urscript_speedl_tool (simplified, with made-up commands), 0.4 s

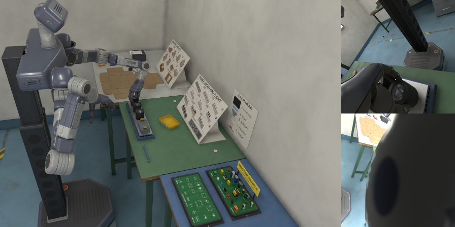R -279 738 1016, 0 100 0, 42 -1 91, 96, tips 15 -12 123, 21 106 124, 4 106 125, -13 107 122, -28 104 102. L -187 1020 1615, 0 100 0, 44 0 90, 49, tips 16 -15 124, 24 -78 125, 7 -79 125, -9 -40 61, -20 -39 55. Base. Camera 1106, 4 57 82, 100 -7 0

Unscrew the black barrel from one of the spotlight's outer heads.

right: speedl(in_tool([0.000, 0.000, 0.000, 0.00, 0.00, 0.00]), a=5)
right: rq_move(0)
right: set_thumb([0.000, 0.000, 0.000])
right: set_index([0.000, 0.000, 0.000])
right: set_middle([0.000, 0.000, 0.000])
right: set_ring([0.000, 0.000, 0.000])
right: set_little([0.000, 0.000, 0.000])
left: speedl(in_tool([0.001, 0.001, 0.001, 0.00, 0.01, -0.99]), a=5)
left: rq_move(167)
left: set_thumb([0.000, 0.000, 0.000])
left: set_index([0.000, 0.000, 0.000])
left: set_middle([0.000, 0.000, 0.000])
left: set_ring([-0.002, -0.002, -0.009])
left: set_little([-0.003, -0.003, -0.007])
set_base([0.000, 0.000, 0.000])
